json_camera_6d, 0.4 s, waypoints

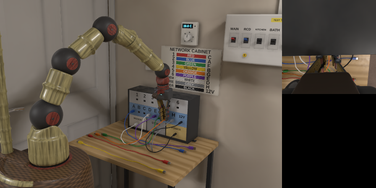R 134 131 1633, 8 92 40, 82 17 -55, 13. Camera 678, 1 -97 -25
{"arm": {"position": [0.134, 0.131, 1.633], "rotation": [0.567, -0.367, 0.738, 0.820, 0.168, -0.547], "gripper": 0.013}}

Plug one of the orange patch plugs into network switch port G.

{"arm": {"position": [0.132, 0.129, 1.632], "rotation": [0.568, -0.370, 0.735, 0.819, 0.168, -0.548], "gripper": 0.028}}
